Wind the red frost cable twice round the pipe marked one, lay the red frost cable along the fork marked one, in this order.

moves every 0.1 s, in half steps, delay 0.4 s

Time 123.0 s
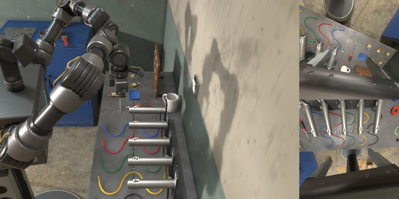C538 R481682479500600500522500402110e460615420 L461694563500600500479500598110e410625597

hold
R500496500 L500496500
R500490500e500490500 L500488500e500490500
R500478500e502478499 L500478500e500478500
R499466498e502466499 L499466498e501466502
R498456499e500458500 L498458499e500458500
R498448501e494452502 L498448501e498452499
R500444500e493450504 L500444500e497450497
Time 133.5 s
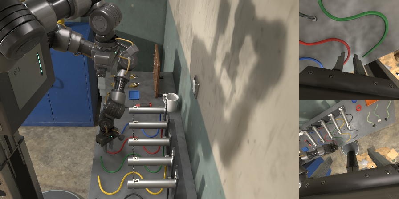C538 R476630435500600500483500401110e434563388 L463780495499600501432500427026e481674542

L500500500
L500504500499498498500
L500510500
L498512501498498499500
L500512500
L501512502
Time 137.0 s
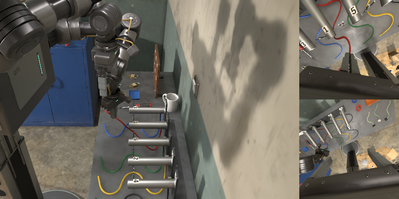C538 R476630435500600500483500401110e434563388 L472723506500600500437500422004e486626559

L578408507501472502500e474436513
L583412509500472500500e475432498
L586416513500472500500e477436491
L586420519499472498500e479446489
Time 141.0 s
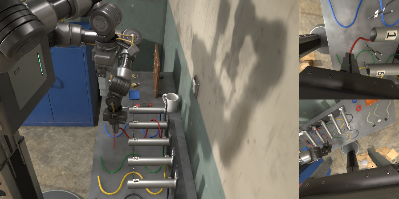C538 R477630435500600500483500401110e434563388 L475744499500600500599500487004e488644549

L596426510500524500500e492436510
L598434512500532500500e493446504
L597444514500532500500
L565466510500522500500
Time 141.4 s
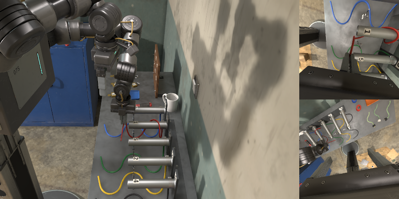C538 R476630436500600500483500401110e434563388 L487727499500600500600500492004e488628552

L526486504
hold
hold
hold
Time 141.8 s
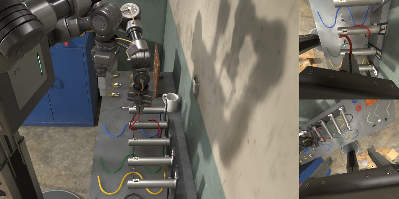C538 R476630435500600500483500401110e434563388 L506715501500600500596500471004e487619552

L500500500
L504500501500502500500
L524496504500514500500
L546490509500528500500
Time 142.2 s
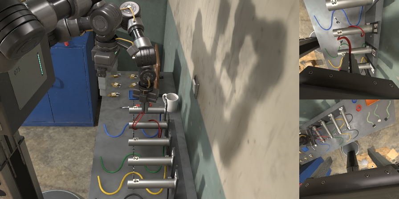C538 R476630435500600500483500401110e434563388 L508714501500600500595500469004e487619552

L559484512500534500500
L558480510501536498500
L558476510501536498500
L554470511499536498500
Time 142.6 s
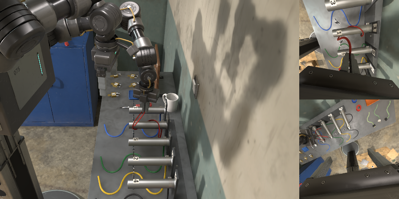C538 R476630435500600500483500401110e434563388 L511714502500600500593500464004e487618551

L550462510499536498500
L541456508501536498500
L531450508501536498500
L521444509502536499500
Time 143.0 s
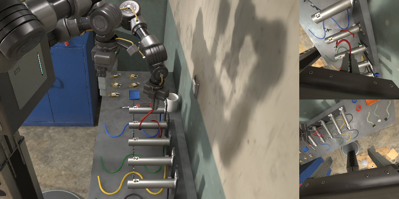C538 R477630435500600500483500401110e434563388 L522710504500600500581500442004e487615548

L513440509500536500500
L509442510500536500500e486452493
L507442511499536498500
L505438513501538498500
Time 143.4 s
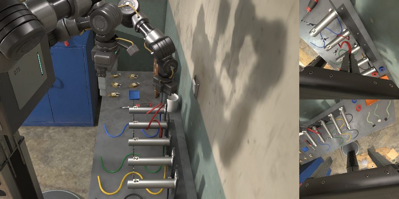C538 R477630435500600500483500401110e434563388 L530701506501600500564500423004e486609545

L504438514502538499500
L504438514502536499500
L504440514501536498500
L502442514499536498500
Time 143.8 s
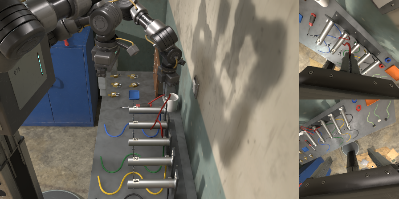C538 R477630435500600500483500401110e434563388 L532690508500600500543500410004e483600544

L499446519500536500500
L498452523500536500500e488478509
L497466536501536498500
L496480547499536498500
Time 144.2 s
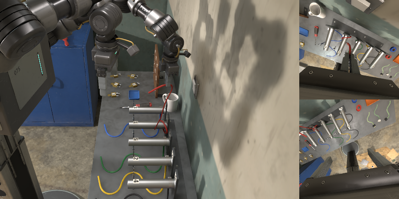C538 R477630435500600500483500401110e434563388 L533678511501600500518500402004e480592544

L496490555500536500500
L495494559500536500500
L492498558501536498500e491504546
L492496558501536498500e490506548
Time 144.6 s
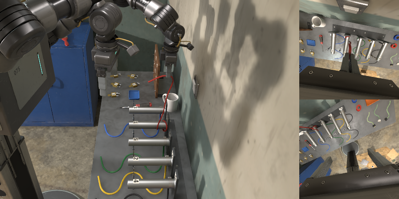C538 R477630435500600500483500401110e434563388 L532671517500600500492500400004e477589548

L492498558499536498500e488500542
L490498558500536500500e486498541
L490498558499538498500e487504545
L489500561499536498500
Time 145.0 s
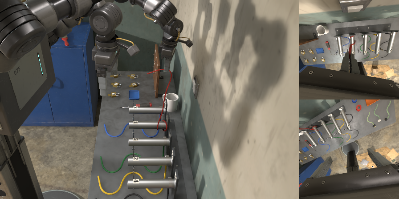C538 R477630435500600500483500401110e434563388 L531671528500600500467500405004e475589557

L485510576499536498500
L478522590502536499500e478522568
L475538595502536499500
L477552593500536500500e482548573
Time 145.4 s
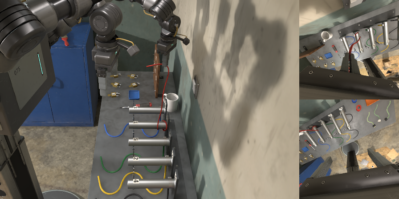C538 R477630435500600500483500401110e434563388 L530672540500600500444500417004e472590565

L477562587500536500500
L476568585500534500500e482558567
L474570581502528499500
L469570580500522500500e475562562
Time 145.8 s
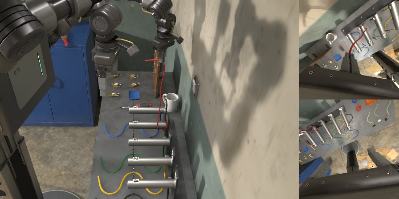C538 R477630435500600500483500401110e434563388 L526678557500600500425501434004e468596579

L456570577500514500500
L440570573500508500500
L427570562502506499500e443556568
L418568552502504499500
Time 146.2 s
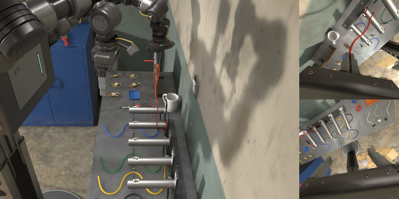C538 R477630435500600500483500401110e434563388 L521692574500600500412501452004e463607592

L407564532502498499500
L400558512502490499500e435552552
L390552498502484501500
L384544493502482501500
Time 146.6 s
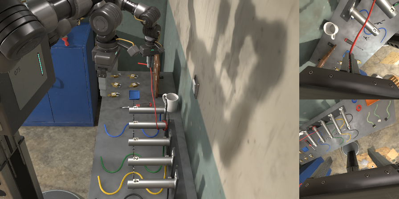C538 R477630435500600500483500401110e434563388 L509707587501600500409500458004e452619606

L383542489501480502500
L383544487501478504500
L392544482503474503500
L401544478503472505500e474528511
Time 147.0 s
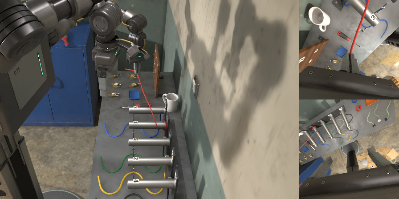C538 R477630435500600500483500401110e434563388 L491719587502600500412501452004e438628616

Re495502503 L408546470503470505500e492526502
L412546463503470505500e507522496
L415544452503470505500e529516486
R493498506 L421544444502470506500
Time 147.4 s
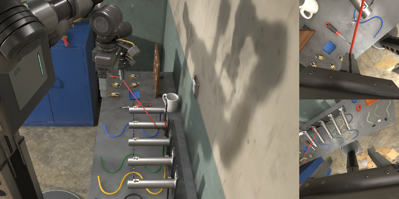C538 R477630434500600500483500401110e434563388 L472727581503600499421502439004e428634621

L428544438502472506500
L436542436502474506500e570538465
L456526458501484504500e547530473
R496498501 L475510484501492504500
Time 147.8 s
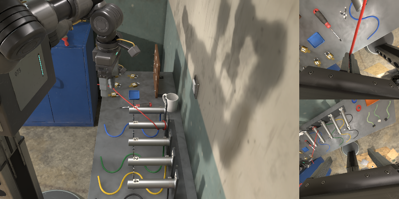C538 R477630435500600500483500401110e434562388 L458736571503600500435502424004e432638619

L489502499
hold
R496498499
hold
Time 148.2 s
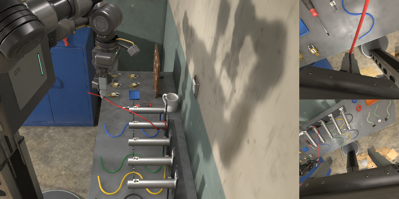C538 R477630435500600500483500401110e434562389 L449743561502600500447501415004e441644614

R498498501 L488508501
L483524498500500506500
R497500503 L481540499
L484550500
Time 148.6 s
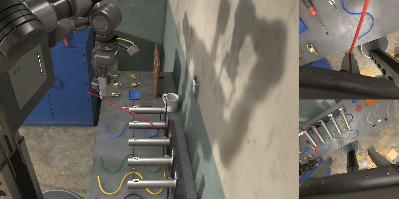C538 R477630435500600500483500401110e434563388 L449743561502600500448501415004e442644614

L488556501
L490560501
L492562500
L495564497
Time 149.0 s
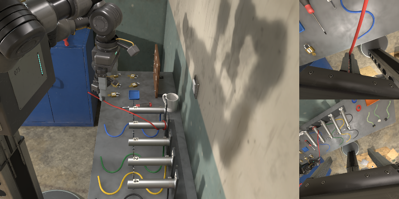C538 R477630435500600500483500401110e434563388 L448749560500600500447500415004e443647612

L499566496e527538470
L500568494e531538467
L502568493
L504566493
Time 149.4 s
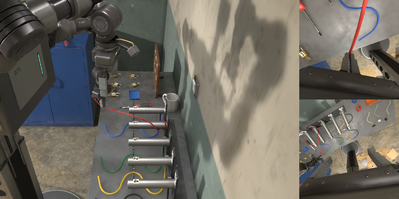C538 R477630435500600500483500401110e434563388 L449760559501600500447500415004e446654609

L502554493
hold
L486512504
L485506506
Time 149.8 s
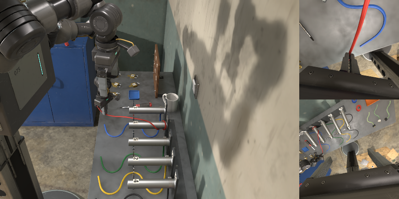C538 R477630435500600500483500401110e434563388 L452773557501600500447500415004e452661603

hold
L485506504502498506500
R499498502 L475506490502486506500
L464508474502474506500
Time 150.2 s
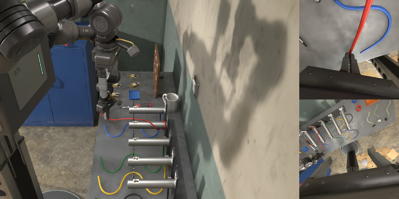C538 R477630435500600500483500401110e434563388 L454778556501600499447500415004e453663602

L457508463503466505500
L458508457504464507500
L460508457502464508500
L462508456502464508500
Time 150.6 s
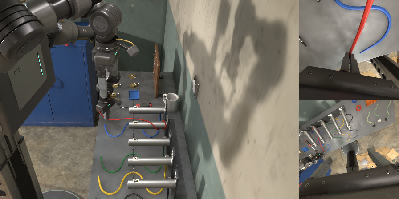C538 R477630435500600500483500401110e434563388 L453778554501600499453500412004e453665601

L466508455502464508500
L467508451502464508500
L468506448502464506500e529532445
L469506446502464506500e531530443
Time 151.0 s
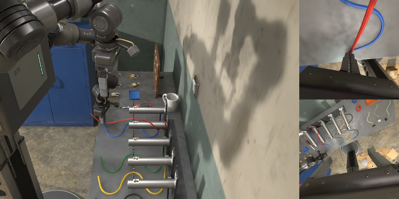C538 R477630435500600500483500401110e434563388 L449778545501600500476500403004e457670595

L473506445500464508500e528528441
L478508446500464508500e522530443
L484508444500464508500e522528441
L488506445500464508500e522524441
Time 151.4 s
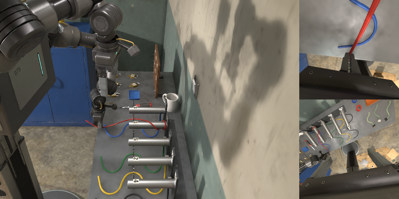C538 R477630435500600500483500401110e434563389 L447778535501600500501500400004e462675585

L490504445500464508500e520520443
L494504444500464506500e517520446
L496504443500464506500e515518447
L498504443500464506500e514518449
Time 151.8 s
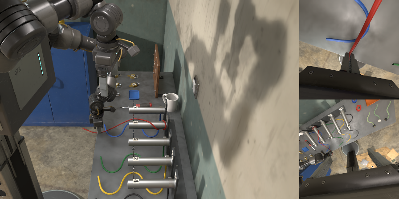C538 R477630435500600500483500401110e434563388 L447778524501600501525500403004e467679575

L500504444500464506500e510516452
L500506444499464504500e511514454
L504506445497464505500e508512459
L507506447497464505500e507512463
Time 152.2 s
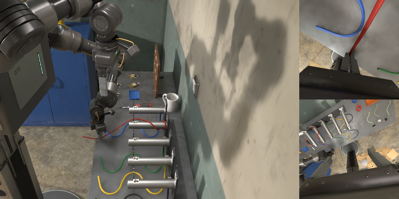C538 R477630436500600500483500401110e434563389 L450778514500600501548501412004e471682564

L509504448498462507500e504510466
L512504449498462507500e504510466
L514506449497464505500e503508470
L516506450497464505500e503508470
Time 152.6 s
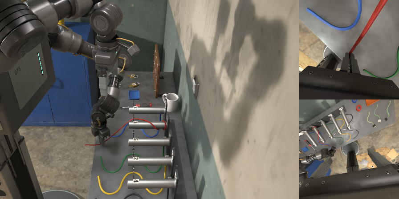C538 R477630436500600500483500401110e434563389 L454778506501600502568501427004e473684556

L517504452495464505500e501508473
L517506452495464503500e500508475
L519506454495464503500e500508475
L521504455495464503500e500506475
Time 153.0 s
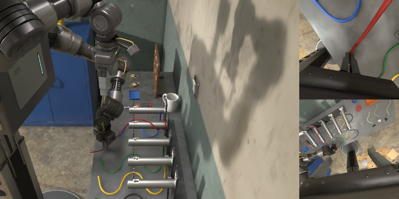C538 R477630436500600500483500401110e434562388 L460779498500600503584502446004e474684550

L522504463495468503500e500506484
L518506473495476503500e498504492
L509506485e497504503
L499504498495498503500e497502511
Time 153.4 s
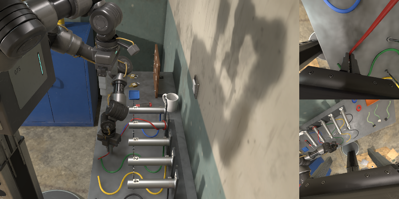C538 R477630436500600500483500401110e434563388 L467779493500600503595501468004e475684545

L496504507497506503500e498500517
L497504513497512503500
L499504513496516501500
L500502515498518501500
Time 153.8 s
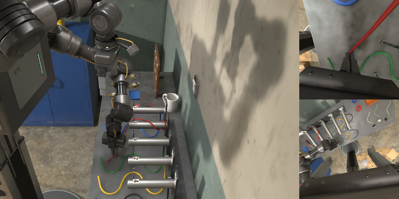C538 R477630436500600500483500401110e434563388 L472779491499600502598502481004e475684545

L501502518500522500500
L501502518500522500500
L499502513500516500500
L499506504499506502500
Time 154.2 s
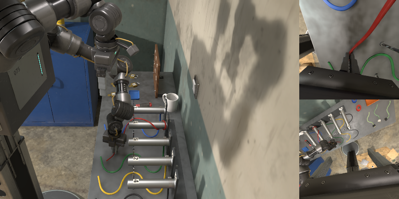C538 R476630435500600500483500401110e434563389 L471780494498600500596502472004e475684549

hold
hold
hold
L500498500500500500510
